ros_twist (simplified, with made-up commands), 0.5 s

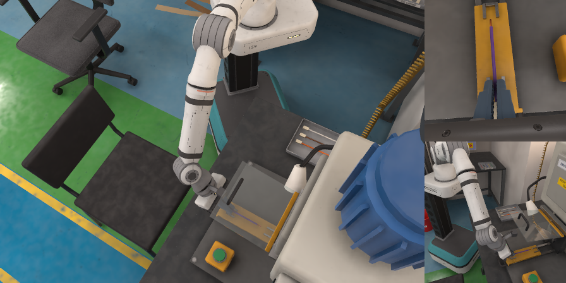R 696 -279 78, 40 41 -82, 71 -71 -1, 4. Camera 1015 -321 1219, -44 4 -90, 25 97 -8

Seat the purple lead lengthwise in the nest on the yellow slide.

twist: {linear: {x: 0.044, y: 0.041, z: -0.017}, angular: {x: 0.00, y: 0.00, z: 0.00}}
gripper: {position: 0.000}
